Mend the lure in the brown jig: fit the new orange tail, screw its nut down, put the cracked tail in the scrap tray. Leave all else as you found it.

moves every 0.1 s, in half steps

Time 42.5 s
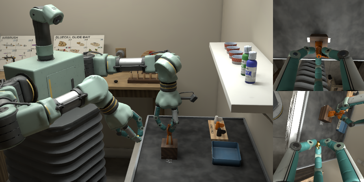C521 R493636491552582526583459464008t500486646i510505646m490505646e411594429 L523644521502600500540499408020t500518647i516491647m485491647e524600589

Lt500495500i495503500m505503500
Rt500511494i493492495m507493495 Lt500495500i495503500m505503500
Lt500498499i497501498m503502498
Lt500496497i493504496m507504496
Lt500495497i492504495m507504495
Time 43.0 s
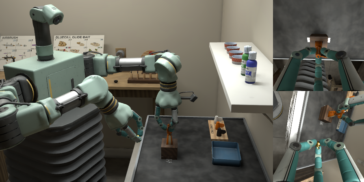C521 R493636491552582526583459464008t500486646i511505646m490505646e411594429 L523643521502600500540499408014t500515647i513493647m487493647e524600589

L498494502i493504496
L498488502
L498474502m505502498
L498460502
L498448502
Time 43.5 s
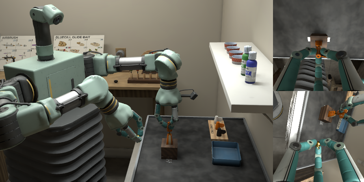C521 R493636491552582526583459464008t500486646i511505646m490505646e411594429 L523640521502600500540500408011t500514646i512493646m489494646e524598589

L496446503
L496452501
L498462502
L498474502
L498484502
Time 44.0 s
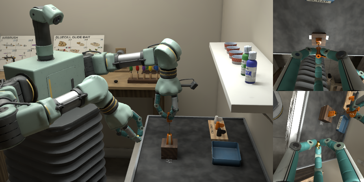C521 R493636491552582526583459464008t500486646i511505646m490505646e411594429 L523631521502600500540500408011t500514646i512493646m489494646e523591589

hold
hold
hold
Ri492494495m506492495 L503496516499506494500
L510498531497514486500
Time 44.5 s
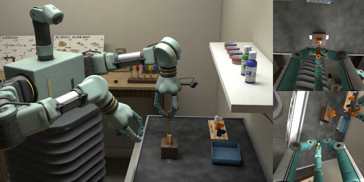C521 R493636491552582526583459464008t500486646i510505646m490505646e411594429 L523630522504600500538499408011t500514646i512493646m489494646e523590589

L516498548495522476500
L520500557494528473500e509506565
L524504567494532471500e509514574
L527514574494532473500
L533532583497532476500
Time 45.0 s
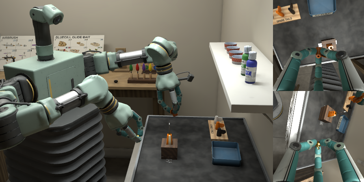C521 R493636491552582526583459464009t500486646i510506646m489504646e411594429 L529632535524597493516489402011t500514646i512494646m489494646e525591604

L537552591498528482500
L539572590501522494500
L535586585505516503500
L534592577506512511500
L531592571507510513500
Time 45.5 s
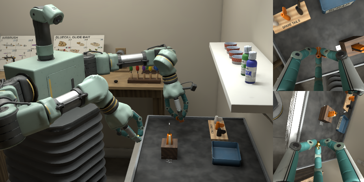C521 R493636491552582526584459464009t500486646i510506646m489504646e411594429 L538649553524597491501491400011t500514646i512493646m489494646e524602626

Ri493493495m508493495 L526586560507506517500
L522578547510504520500
L512562528511502526500
L507548513512502528500i495504497
L500534502509500523500
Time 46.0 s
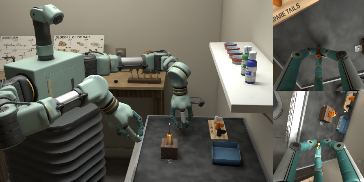C521 R493636491552582526583459464009t500487646i510506646m489505646e411594429 L541664562508600497499497400011t500514646i512494646m489494646e522610632

L498524498507500515500t500497498i496503498m504502498
L498514500504500507500t500499499i498501499m501501499
L498504500t500501500i500499500m499500500
Lt500502500i502498500m498499500
Lt500503500i503498500m497498500
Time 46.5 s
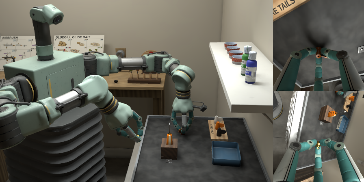C521 R493636491552582526583459464009t500487646i510506646m489505646e411594429 L541667562501600500499500400014t500515646i513493646m487493646e523611630

Lt500505500i504497500m496497500
Lt500507500i506496500m494496500
Lt500505501m495497501
hold
Li501499501
hold
